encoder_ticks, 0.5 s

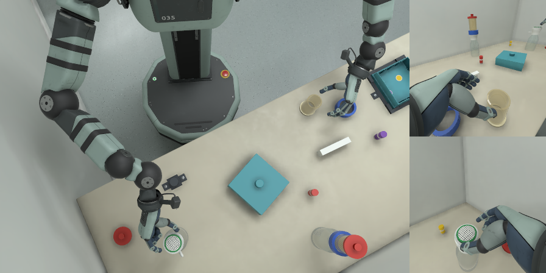R joints 64 27 113 82 33 57 -23, 681 -85 970, 49 51 -71, 71 -70 -1, 38, tips 13 5 105, 13 73 105, 5 37 61, -8 34 54. L joints 76 108 51 99 -7 -33 -63, 302 444 872, 13 -69 -71, -98 -18 -1, 66, tips 13 0 104, 18 -79 105, 3 -79 105, -10 -79 102. Torso joints 785. Base. Camera 607 16 1906, -21 2 -98, 8 100 1
2771,2355,3337,2982,2429,2692,1788,38,13,5,105,13,73,105,5,37,61,-8,34,54,2917,3275,2627,3176,1965,1673,1333,66,13,0,104,18,-79,105,3,-79,105,-10,-79,102,785,0,0,2048

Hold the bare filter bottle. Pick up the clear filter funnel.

2689,2532,3118,3145,1919,2609,1689,37,13,5,105,13,73,105,5,37,62,-8,33,55,2918,3273,2626,3173,1965,1672,1334,66,13,0,104,18,-79,105,3,-79,105,-10,-79,102,785,0,0,2048
